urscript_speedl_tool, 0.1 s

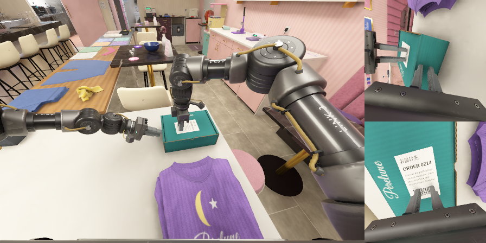R -9 443 412, -5 100 -1, 21 0 -98, 24. L -119 472 390, 85 50 16, -49 86 -10, 14. Base. Head 0 45. Camera 544, 0 71 71, 100 0 0

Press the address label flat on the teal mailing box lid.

speedl(in_tool([-0.053, 0.002, 0.003, 0.00, 0.00, 0.00]), a=5) # right
rq_move(199) # right
speedl(in_tool([0.000, 0.000, 0.000, 0.00, 0.00, 0.00]), a=5) # left
rq_move(222) # left
set_base([0.000, 0.000, 0.00])
set_head([0.00, 0.00])
